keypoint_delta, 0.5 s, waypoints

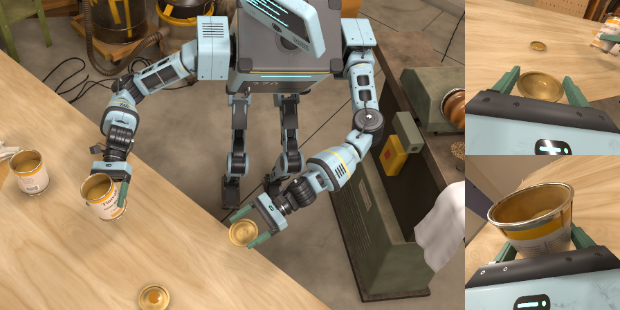R -287 1225 806, -9 31 -95, -95 26 18, 90. L 115 1234 729, -81 34 -47, -51 0 86, 86. Camera 1402, 5 77 63, 100 -7 0

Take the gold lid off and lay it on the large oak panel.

R444483553406513495455523558 L466551483519527471527523498
